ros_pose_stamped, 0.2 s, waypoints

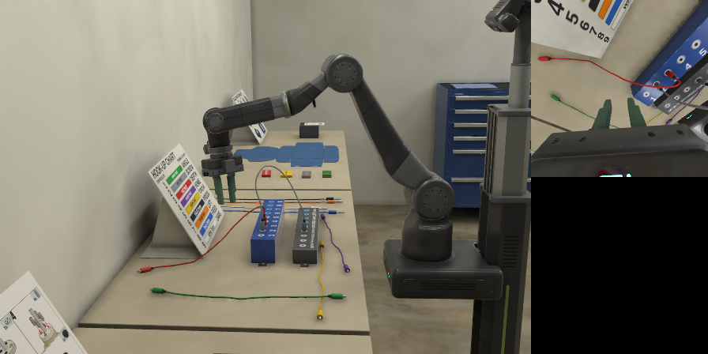R 636 55 987, -10 13 -99, -77 -63 0, 28. Base. Camera 373 1740 1487, 9 -96 -25, -100 -8 -2
pose: {position: {x: 0.6355, y: 0.0554, z: 0.9869}, orientation: {x: -0.901, y: 0.426, z: 0.076, w: 0.037}}
gripper: {position: 0.0282}
base: {forward: 0.0000, left: 0.0000, turn_left: 0.000}

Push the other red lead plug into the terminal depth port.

pose: {position: {x: 0.6351, y: 0.0560, z: 0.9871}, orientation: {x: -0.903, y: 0.421, z: 0.076, w: 0.038}}
base: {forward: 0.0026, left: 0.0382, turn_left: -0.001}
